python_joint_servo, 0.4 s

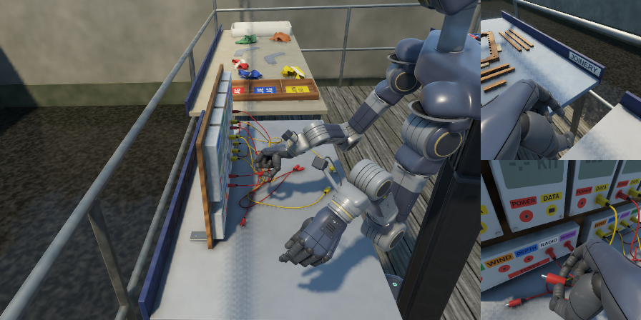R joints 1 34 -57 96 -14 -88 103, 515 50 148, 34 42 -84, 81 -59 3, 2, tips 18 34 106, 19 56 108, 7 45 62, -10 42 56, -22 42 51. L joints 26 15 24 131 3 -92 41, 379 461 242, 61 -8 -79, -17 -98 -3, 15, tips 15 -26 124, 15 -68 126, 6 -44 74, -10 -40 66, -21 -39 59. Torso joints 614. Base. Camera 332 995 809, 22 -82 -53, -97 -24 -3
right.servo_j([0.015, 0.585, -1.003, 1.683, -0.238, -1.539, 1.798])
right.gripper.move(0.002)
right.move_thumb(0.018, 0.034, 0.106)
right.move_index(0.019, 0.056, 0.108)
right.move_middle(0.007, 0.045, 0.062)
right.move_ring(-0.010, 0.042, 0.056)
right.move_little(-0.022, 0.042, 0.051)
left.servo_j([0.455, 0.259, 0.425, 2.280, 0.044, -1.611, 0.720])
left.gripper.move(0.015)
left.move_thumb(0.015, -0.026, 0.124)
left.move_index(0.015, -0.068, 0.126)
left.move_middle(0.006, -0.044, 0.074)
left.move_ring(-0.010, -0.040, 0.066)
left.move_little(-0.021, -0.039, 0.059)
torso.move(0.614)
base.move(0.000, 0.000, 0.000)

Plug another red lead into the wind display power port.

right.servo_j([-0.068, 0.658, -0.914, 1.695, -0.316, -1.820, 1.923])
right.gripper.move(0.001)
right.move_thumb(0.020, 0.050, 0.097)
right.move_index(0.022, 0.041, 0.098)
right.move_ring(-0.010, 0.043, 0.056)
right.move_little(-0.021, 0.041, 0.051)
left.gripper.move(0.014)
left.move_middle(0.006, -0.043, 0.074)
left.move_ring(-0.010, -0.040, 0.065)
